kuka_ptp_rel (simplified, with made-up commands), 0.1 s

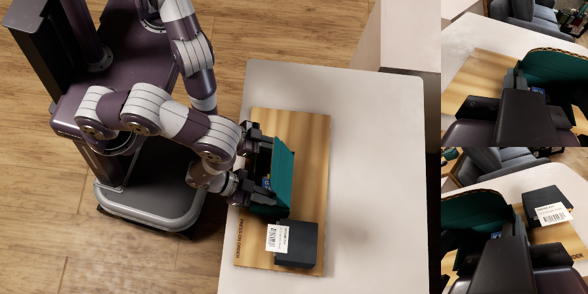R joints 1 53 40 105 -7 -83 -1, 493 -173 131, 90 10 -42, 10 -100 -2, 8. L joints -50 42 61 68 68 -61 -8, 469 -16 132, 87 22 -43, 26 -97 3, 8. Torso joints 757. Base. Camera 486 -623 1521, -12 37 -92, 95 30 0

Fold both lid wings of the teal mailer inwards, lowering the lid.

R: PTP_REL {A1 0.93, A2 2.43, A3 0.64, A4 -1.87, A5 -1.47, A6 -1.07, A7 -0.90}
R: GRIP(6.3)
L: PTP_REL {A1 -0.57, A2 2.18, A3 0.56, A4 -1.34, A5 -0.96, A6 -0.54, A7 1.66}
L: GRIP(5.6)
